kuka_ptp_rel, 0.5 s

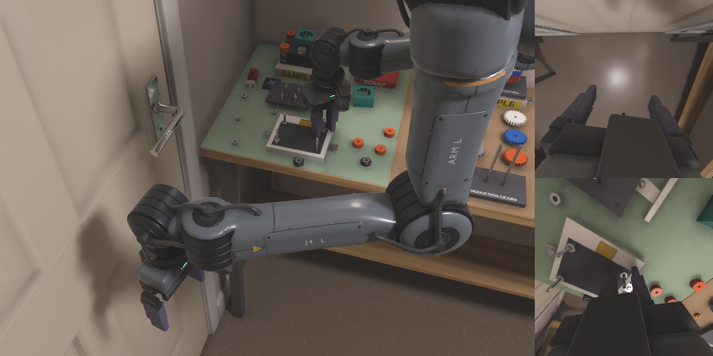R joints -16 3 -18 99 19 -82 36, 312 -164 30, 0 0 -100, -59 -81 0, 27. L joints -10 -6 31 101 -27 -90 -4, 330 380 71, 0 0 -100, 0 -100 0, 94. Torso joints 787. Base. Camera -23 729 852, 33 -61 -72, -88 -47 0

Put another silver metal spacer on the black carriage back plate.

R: PTP_REL {A1 -0.38, A2 2.49, A3 -0.52, A4 6.30, A5 -6.60, A6 -5.52, A7 7.63}
L: PTP_REL {A1 0.04, A2 -0.08, A3 0.06, A4 0.15, A5 -0.03, A6 -0.16, A7 -0.04}
SET_torso({t1 -0.9})
